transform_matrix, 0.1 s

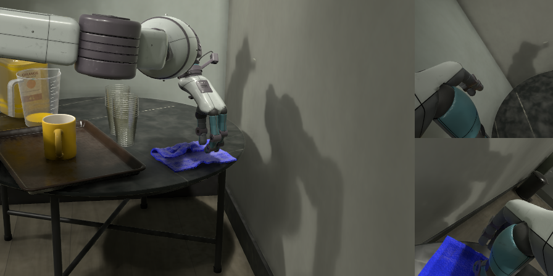R 898 -431 463, 2 3 -100, -23 -97 -3, 31, tips 21 32 153, 30 83 155, 6 84 154. L 790 100 855, 14 0 -99, -99 0 -14, 119, tips 21 14 152, 30 -130 154, 6 -130 154. Camera -138 -1476 1001, 66 67 -34, 72 -69 4
right matrix: 0.974 -0.227 0.018 0.898 -0.227 -0.973 0.031 -0.431 0.010 -0.034 -0.999 0.463; gripper: 0.031; thumb: 0.021 0.032 0.153; index: 0.030 0.083 0.155; middle: 0.006 0.084 0.154
left matrix: 0.002 -0.990 0.140 0.790 -1.000 -0.003 -0.002 0.100 0.002 -0.140 -0.990 0.855; gripper: 0.119; thumb: 0.021 0.014 0.152; index: 0.030 -0.130 0.154; middle: 0.006 -0.130 0.154

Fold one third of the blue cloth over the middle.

right matrix: 0.974 -0.227 0.019 0.896 -0.227 -0.973 0.029 -0.433 0.012 -0.033 -0.999 0.458; thumb: 0.022 0.032 0.153; middle: 0.006 0.084 0.155
left matrix: 0.003 -0.990 0.140 0.790 -1.000 -0.003 -0.002 0.100 0.002 -0.140 -0.990 0.855
